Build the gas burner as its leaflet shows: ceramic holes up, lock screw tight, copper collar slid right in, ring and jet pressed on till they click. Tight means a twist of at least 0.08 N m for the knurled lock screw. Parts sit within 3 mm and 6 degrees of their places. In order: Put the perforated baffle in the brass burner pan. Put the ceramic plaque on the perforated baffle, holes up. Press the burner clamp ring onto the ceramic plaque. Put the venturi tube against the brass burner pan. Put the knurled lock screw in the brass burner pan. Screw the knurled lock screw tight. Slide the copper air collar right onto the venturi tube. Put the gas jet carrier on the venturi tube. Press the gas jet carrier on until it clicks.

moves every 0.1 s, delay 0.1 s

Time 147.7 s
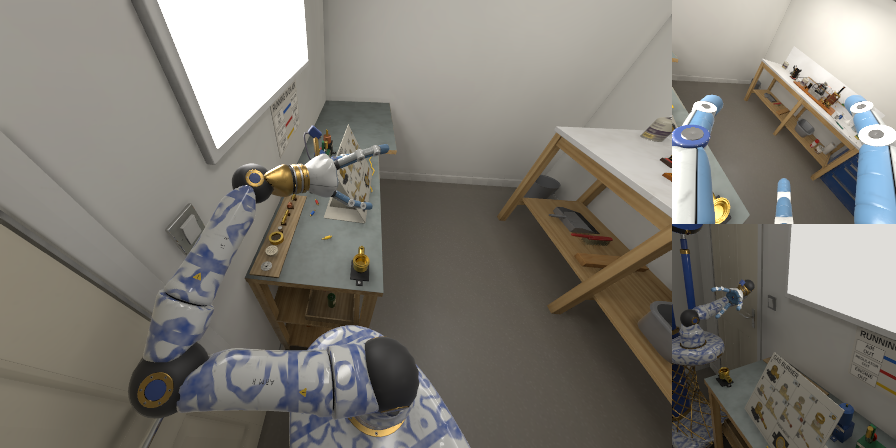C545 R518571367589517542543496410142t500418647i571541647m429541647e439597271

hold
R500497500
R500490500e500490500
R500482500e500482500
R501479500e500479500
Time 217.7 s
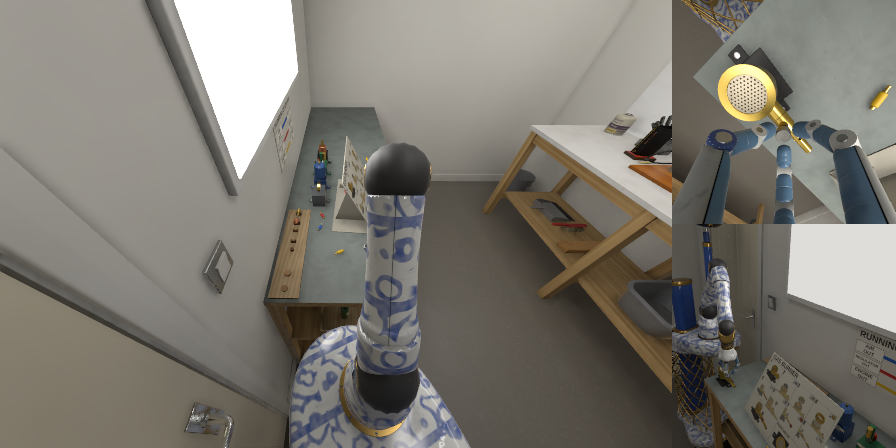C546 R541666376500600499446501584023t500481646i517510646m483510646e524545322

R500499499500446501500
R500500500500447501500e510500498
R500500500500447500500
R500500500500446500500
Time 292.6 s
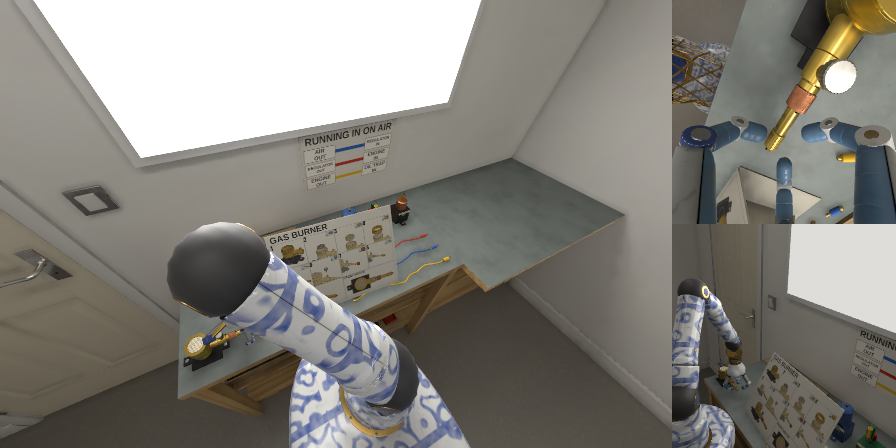C545 R433678320498600505459495591041t500472633i525515633m475515632e470549286

hold
Ri496497500m504497500
Rt500503500i496498500m504498500
Ri496498500m504498500
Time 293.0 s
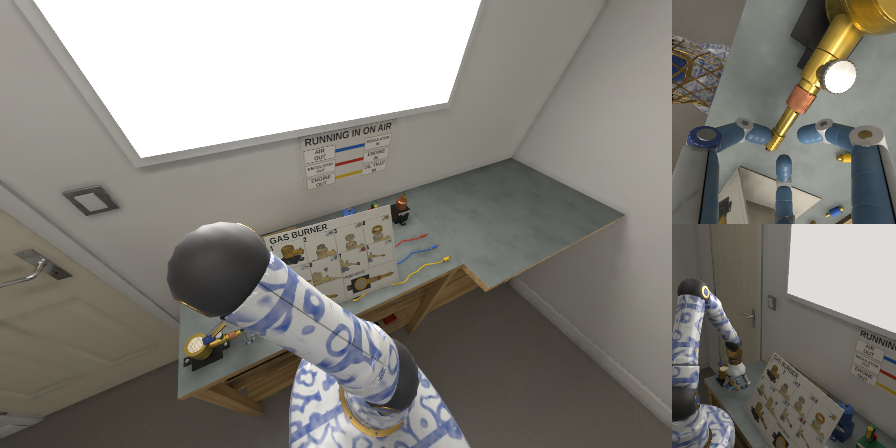C545 R433678320498600505459495591030t500477633i520512633m480512632e470549286

Rt500498500i496498500m504498500
Ri496497500m504498500
Ri496497500m504498500
Ri496497500m504497500
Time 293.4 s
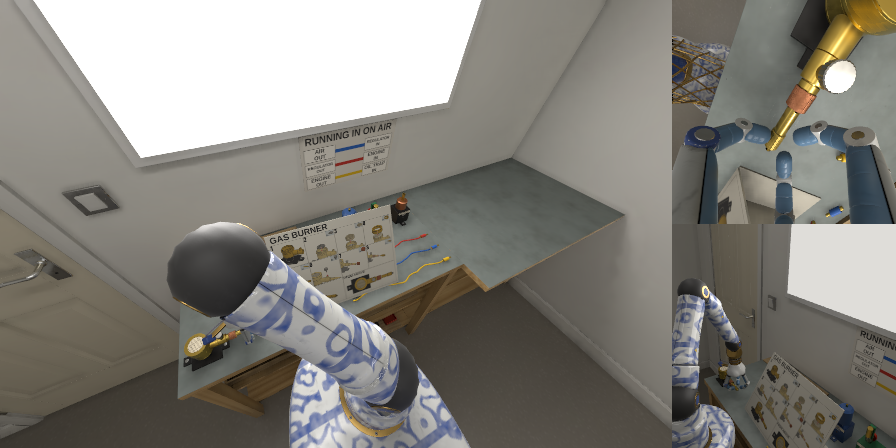C545 R433678320498600505459495591025t500475633i516509633m484509633e470549286

Ri495498500m504497500
Ri495498500m504497500
Ri495498500m504498500
Ri495497500m504498500
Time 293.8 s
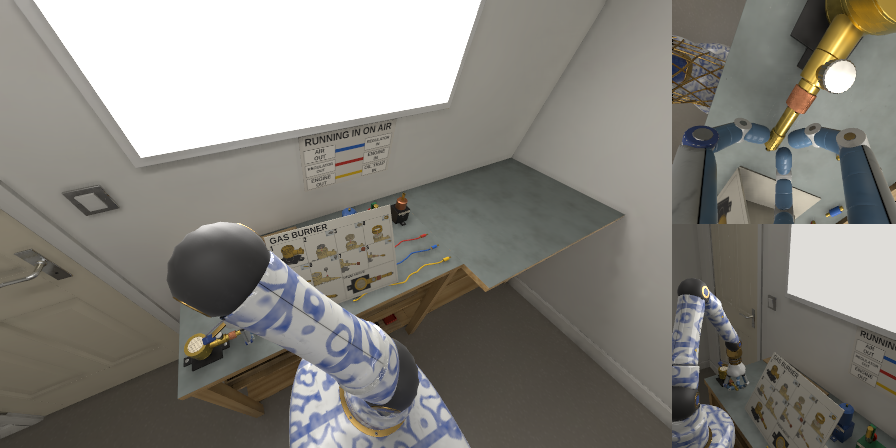C545 R433678320498600505459495591016t500475633i510506633m490506633e470549286

Ri495497500m504498500
Ri495497500m504498500
Rm505498500
Rt500504499i499499498m501500499
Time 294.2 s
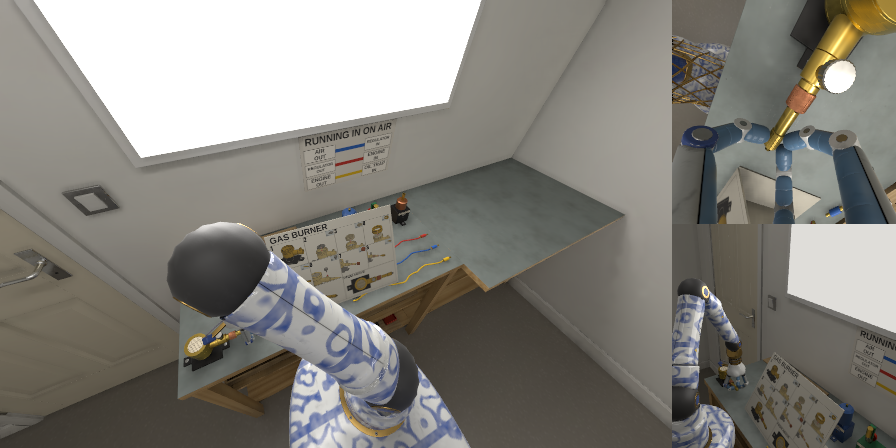C545 R433678320498600505459495591010t500475633i506504634m493504633e470549286

Rt500509497i493496493m507496494
Rt500515492i484491484m515492485
Rt500520487i477486474m522487476
Rt500521486i477485473m522486475
Rt500523485i476485473m523485474
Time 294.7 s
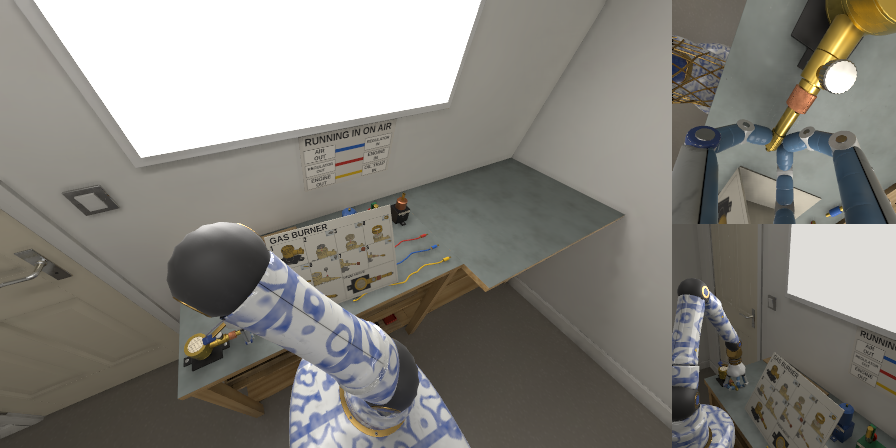C545 R433678320498600505459495591008t500477633i505504632m494504632e470549286

Rm523486475
hold
hold
hold
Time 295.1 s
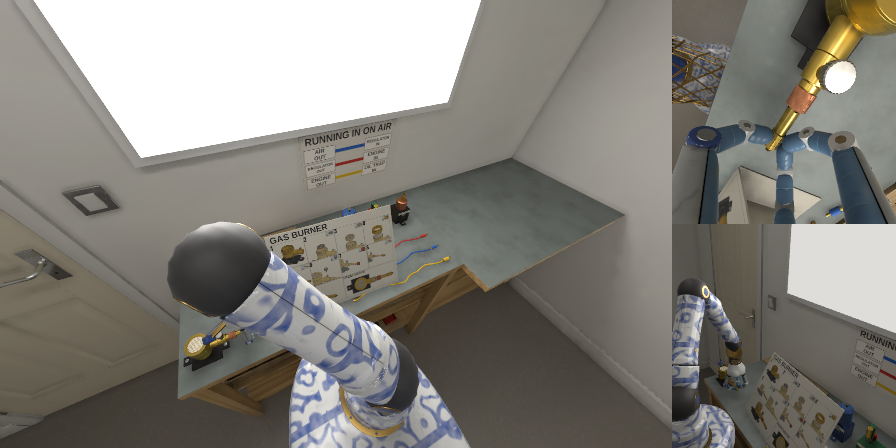C545 R433678320498600504459495591008t500478634i505504632m494504632e470549286

hold
hold
R499500499
R497499498
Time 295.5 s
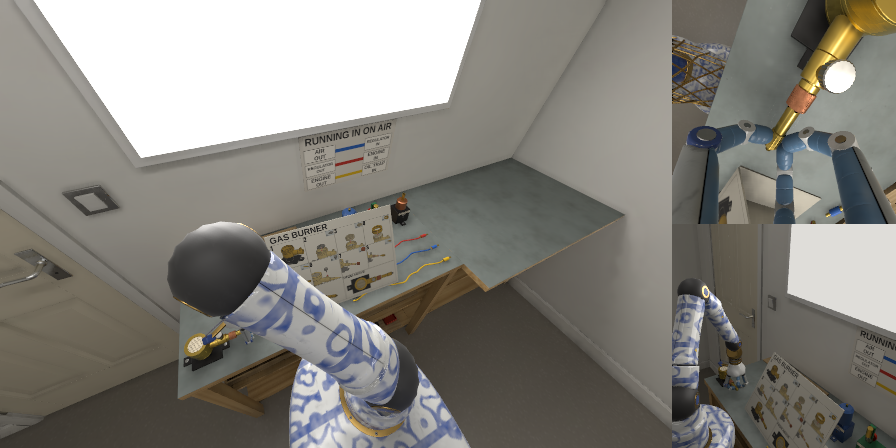C545 R433678320498600504459495591008t500478634i505504632m494504632e470549286

R496499498
R495499497
hold
R495499498
